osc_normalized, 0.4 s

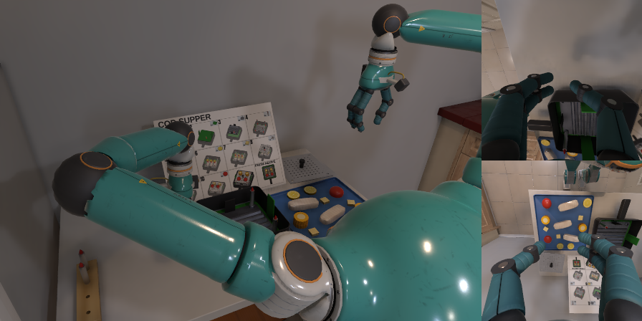R 321 -188 358, 0 0 -100, 0 100 0, 50, tips 0 -34 146, 12 33 147, -12 33 147. L 425 285 129, -13 9 -99, 97 -21 -15, 25, tips 0 21 146, 12 -21 147, -12 -20 146. Base. Camera -214 461 712, 75 -40 -52, -47 -88 0

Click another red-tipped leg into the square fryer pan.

[0.000, 0.000, 0.000, 0.000, 0.000, 0.000, 0.21, 0.000, 0.000, 0.000, 0.000, 0.000, 0.000, 0.000, 0.000, 0.000, 0.083, 0.590, -0.003, -0.016, -0.016, -0.093, 0.61, 0.000, 0.000, 0.000, 0.000, 0.000, 0.000, 0.000, 0.000, 0.000, 0.000, 0.000, 0.000]
